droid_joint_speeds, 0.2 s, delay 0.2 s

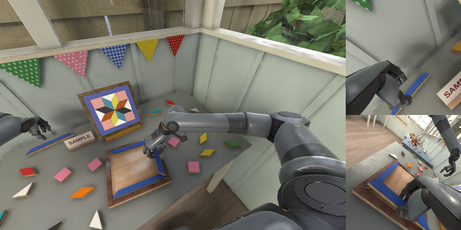R joints 48 57 -63 117 89 -53 -36, 457 -44 66, 0 0 -100, -9 100 0, 21, tips 17 28 123, 25 66 125, 6 65 124, -13 42 61. L joints 55 69 -67 70 72 -40 29, 708 462 105, 0 -1 -100, -99 -12 0, 39, tips 17 -19 124, 26 -75 125, 6 -74 125, -13 -40 66. Torso joints 704. Base. Camera 128 -25 623, 69 -22 -69, -30 -95 0

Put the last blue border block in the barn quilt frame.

[0.00, 0.00, 0.00, 0.00, 0.00, 0.00, 0.00, 0.94, 0.000, 0.000, 0.000, 0.000, 0.000, 0.000, 0.000, 0.000, 0.000, 0.000, 0.000, 0.000, -0.06, -0.48, -0.08, -0.68, -0.27, 0.14, 0.31, 0.59, 0.000, 0.000, 0.000, 0.000, 0.000, 0.000, 0.000, 0.000, 0.000, 0.000, 0.000, 0.000, 0.000, 0.000, 0.000, 0.00]
